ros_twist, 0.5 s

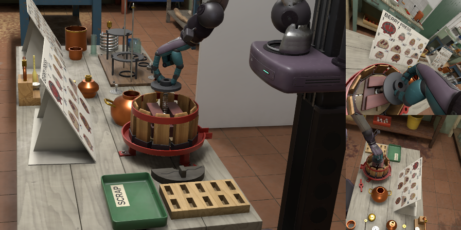R 422 -25 229, -1 -1 -100, 82 -57 0, 26, tips 22 25 124, 20 68 125, 6 63 124, -10 43 56, -22 42 51. Base. Camera 832 1543 799, -25 -89 -39, -97 24 6

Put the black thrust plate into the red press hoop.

twist: {linear: {x: 0.009, y: 0.029, z: -0.002}, angular: {x: 0.01, y: -0.01, z: 0.07}}
gripper: {position: 0.010}
thumb: {thumb_x: -0.005, thumb_y: 0.001, thumb_z: 0.000}
index: {index_x: 0.000, index_y: 0.000, index_z: 0.000}
middle: {middle_x: -0.001, middle_y: 0.002, middle_z: 0.000}
ring: {ring_x: 0.000, ring_y: 0.000, ring_z: 0.000}
little: {little_x: 0.000, little_y: 0.000, little_z: 0.000}
cmd_vel: {linear: {x: 0.000, y: 0.000}, angular: {z: 0.000}}
